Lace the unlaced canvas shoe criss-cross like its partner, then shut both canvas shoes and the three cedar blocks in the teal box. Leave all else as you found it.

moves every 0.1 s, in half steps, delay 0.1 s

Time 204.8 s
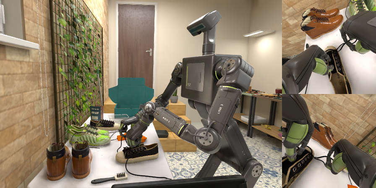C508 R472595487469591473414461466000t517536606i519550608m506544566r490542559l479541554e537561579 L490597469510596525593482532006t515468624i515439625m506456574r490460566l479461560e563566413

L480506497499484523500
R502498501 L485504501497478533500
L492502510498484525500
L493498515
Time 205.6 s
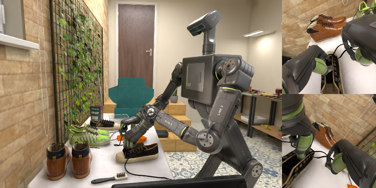C508 R472595487469591473414461466000t517536606i519550608m506544566r490542559l479541554e537561580 L483599471488597523590500544006t515468624i515439625m506456574r490460566l479461560e566568417

hold
R503498499
hold
R503498497
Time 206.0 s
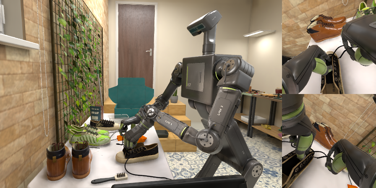C508 R472595487469591473414461466000t517536606i519550608m506544566r490542559l479541554e537561580 L483599471488597523590500544006t515468624i515439626m506456574r490460566l479461560e566568417

hold
Li500499499
hold
hold
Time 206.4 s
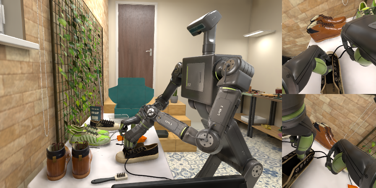C508 R472595487469591473414461466000t517536606i519550608m506544566r490542559l479541554e537561579 L483599471488597523590500544006t515468624i516439626m506456574r490460566l479461560e566568417

hold
hold
hold
hold
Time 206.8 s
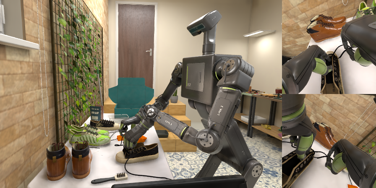C508 R472595487469591473414461466000t517536606i519550608m506544566r490542559l479541554e537561579 L483599471488597523590500544006t515468624i516439625m506456574r490460566l479461560e566568417

hold
Li499499501
hold
R501502498
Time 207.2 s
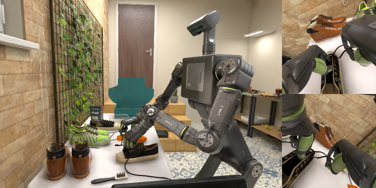C508 R472595487469591473414461466000t517536606i519550608m506544566r490542559l479541554e537561579 L483599471488597523590500544006t515468624i515438625m506456574r490460566l479461560e566568417

R499506496
R499506496
R499504496
Li500501499
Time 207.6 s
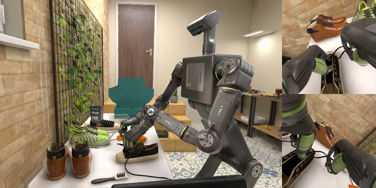C508 R472596486469591473414461466000t517536606i519550608m506544566r490542559l479541554e537561579 L483599471488597523590500544006t515468624i515438626m506456574r490460566l479461560e566568417

hold
R502498501
hold
Li500499501
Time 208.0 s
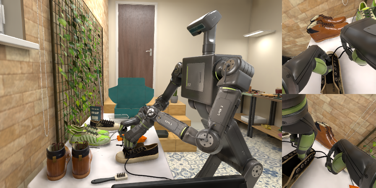C508 R472596486469591473414461466000t517536606i519550608m506544566r490542559l479541554e537561578 L483599471488597523590500544006t515468624i516439625m506456574r490460566l479461560e566568417

hold
hold
hold
hold
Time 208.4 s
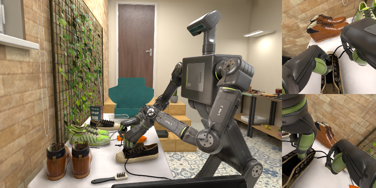C508 R472596486469591473414461466000t517536606i519550608m506544566r490542559l479541554e537561578 L483599471488597523590500544006t515468624i516439626m506456574r490460566l479461560e566568417

hold
hold
hold
hold
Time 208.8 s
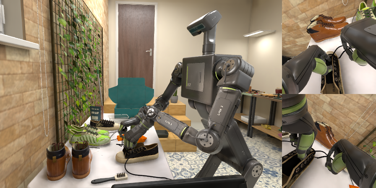C508 R472596486469591473414461466000t517536606i519550608m506544566r490542559l479541554e537561578 L483599471488597523590500544006t515468624i516439626m506456574r490460566l479461560e566568417

Li499500499
hold
hold
Li500499500
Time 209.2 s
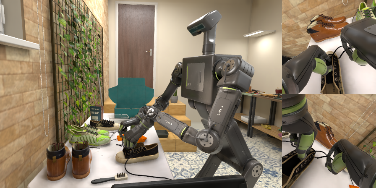C508 R472596486469591473414461466000t517536606i519550608m506544566r490542559l479541554e537561578 L483599471488597523590500544006t515468624i515439625m506456574r490460566l479461560e566568417

hold
Li500499501
hold
hold
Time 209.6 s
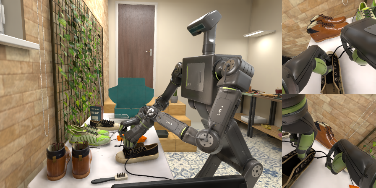C508 R472596486469591473414461466000t517536606i519550608m506544566r490542559l479541554e537561578 L483599471488597523590500544006t515468624i516439625m506456574r490460566l479461560e566568417

hold
hold
hold
hold
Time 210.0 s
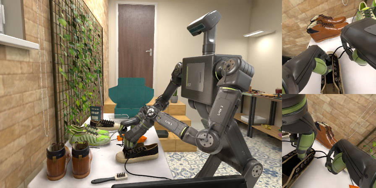C508 R472596486469591473414461466000t517536606i519550608m506544566r490542559l479541554e537561578 L483599471488597523590500544006t515468624i516438626m506456574r490460566l479461560e566568417

Li499500500
hold
R501500498
R501502498
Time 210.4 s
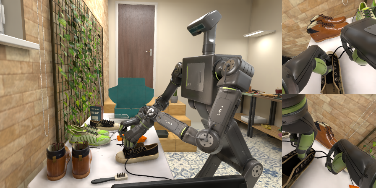C508 R472596486469591473414461466000t517536606i519550608m506544566r490542559l479541554e537561578 L483599471488597523590500544006t515468624i515439626m506456574r490460566l479461560e566568417

Li500500499
hold
R500498500
hold
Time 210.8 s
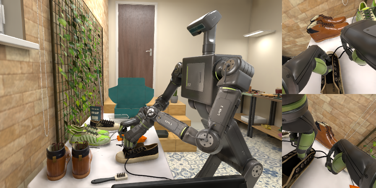C508 R471597486469591473414461466000t517536606i519550608m506544566r490542559l479541554e537562578 L483599471488597523590500544006t515468624i516439625m506456574r490460566l479461560e566568417

Li500499501
hold
hold
hold
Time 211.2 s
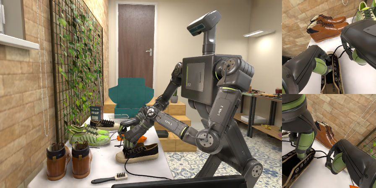C508 R471597486469591473414461466000t517536606i519550608m506544566r490542559l479541554e537562578 L483599471488597523590500544006t515468624i516439626m506456574r490460566l479461560e566568417

hold
R503498499
hold
hold
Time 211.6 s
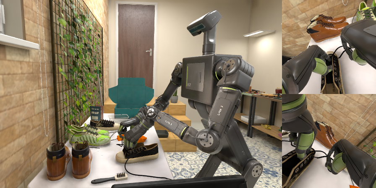C508 R471597486469591473414461466000t517536606i519550608m506544566r490542559l479541554e537561578 L483599471488597523590500544006t515468624i516438626m506456574r490460566l479461560e566568417

hold
R504496499
Li499500500
R505498498
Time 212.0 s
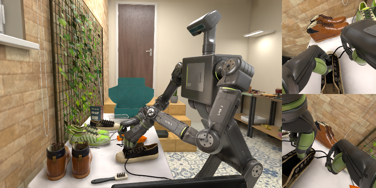C508 R471597486469591473414461466000t517536606i519550608m506544566r490542559l479541554e537562578 L483599471488597523590500544006t515468624i516438626m506456574r490460566l479461560e566568417

R506500496
R506500494
R504500493
R505502491
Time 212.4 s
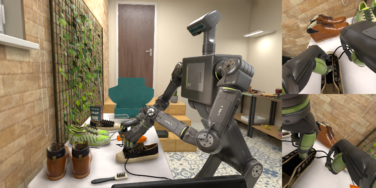C508 R472597486469591473414461466000t517536606i519550608m506544566r490542559l479541554e538562578 L483599471488597523590500544006t515468624i515439626m506456574r490460566l479461560e566568417

R506502489 Li500500499
R507504485499496497500
R508506482498490495500
R508512482492492491500 Li500499501
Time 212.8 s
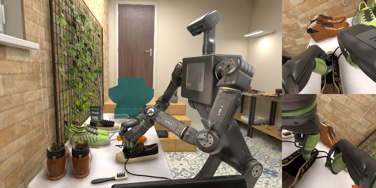C508 R473598483470591472414461466000t517536606i519550608m506544566r490542559l479541554e538563576 L483599471488597523590500544006t515468624i516439625m506456574r490460566l479461560e566568417

R510518484485494489500
R511518485483496488500
R511518485483498488500
R511518485484498486500
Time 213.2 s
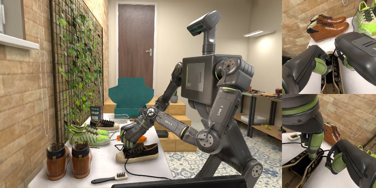C508 R475602479478590463413464465000t517536606i519550608m506544566r490542559l479541554e538563576 L483599471488597523590500544006t515468624i516439626m506456574r490460566l479461560e566568417

R509518486485498489500
R505510491490498492500
R503502499
hold
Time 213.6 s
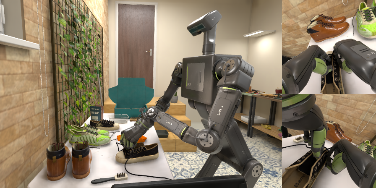C508 R477606476486587453411468467000t517536606i519550608m506544566r490542559l479541554e539564575 L483599471488597523590500544006t515468624i516438626m506456574r490460566l479461560e566568417

hold
Li499500500
hold
hold
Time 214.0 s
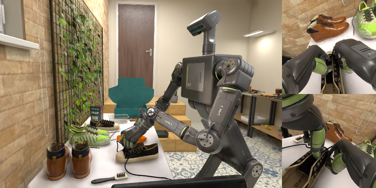C508 R477606477486587453411468467000t517536606i519550608m506544566r490542559l479541554e539564576 L483599471488597523590500544006t515468624i515439626m506456574r490460566l479461560e566568417

hold
L504498499i500500499
L506496500t500495500i501506500
Li501505500
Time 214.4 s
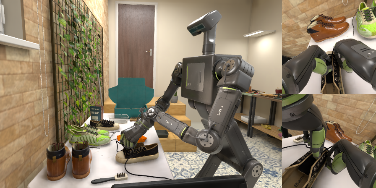C508 R477606477486587453411468467000t517536606i519550608m506544566r490542559l479541554e539564576 L484599471488597523590500544006t515468624i515439625m506456574r490460566l479461560e566568417

hold
Lt500496500i501506500
Lt500496500
Lt500496500i500507499
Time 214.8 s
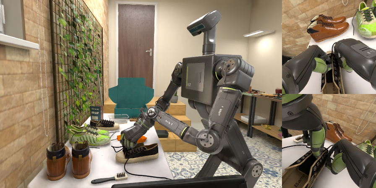C508 R477606477486587453411468467000t517536606i519550608m506544566r490542559l479541554e539564576 L484599471488597523590500544000t515463624i516445626m506456574r490460566l479461560e566568417

Lt500495500i501508498
Lt500494500
Lt500492499i500503499
Lt501493498i501506498
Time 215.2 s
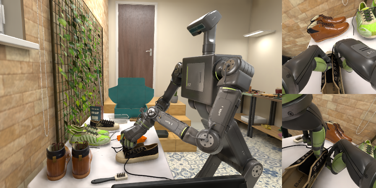C508 R477606477486587453411468467000t517536606i519550608m506544566r490542559l479541554e539564576 L484599471488597523590500544000t515462626i516447626m506456574r490460566l479461560e566568417

Lt501488496i502511496m500500498r500500498l500500498
Lt501490496i502511496m500500497r500500497
Lm500500497l501500497
Lm500500497r500500497
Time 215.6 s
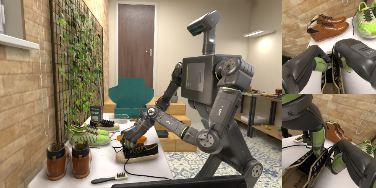C508 R477606477486587453411468467000t517536606i519550608m506544566r490542559l479541554e539564576 L484599471488597523590500544000t515461625i516447626m506456572r490460564l479461558e566568417

Lm500500497r500500497l501499498
Lm500500497l500500498
Lm500500497r500500497l500500498
Lm500500497r500499498l500499498
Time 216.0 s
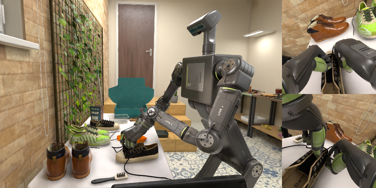C508 R477606477486587453411468467000t517536606i519550608m506544566r490542559l479541554e539564576 L484599471488597523590500544000t515462625i516447626m506456568r490460561l479460555e566568417

Rt500502499i500500498m500500502r500500502l500500502 Lr500499498
Rt500499499i499506499l501499504 Lm500500498l500499499
Rt501496500i499511500m500498505r500497504l500499503 Lr499499499
Ri499510501m500498505r500498504l500500503
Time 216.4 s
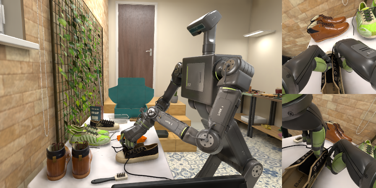C508 R477606477486587453411468467000t517536606i519553607m507544568r490542561l479540556e539564576 L484599471488597523590500544000t515462625i516447626m506456566r490459559l479459553e566568417

Rt500497501l500500502
Rm500500502r500500502
Rm500501502r500501502
Rl500499501 L503496499
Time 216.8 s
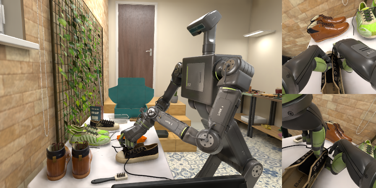C508 R477606477486587453411468467004t517533607i518562608m507542573r490539565l478540559e539564576 L484599471488597523590500544000t515462625i516447626m506456565r490458558l478459553e566568417

L503488497
L504478495
Rl501500500 L504472493
L503470491e489492488
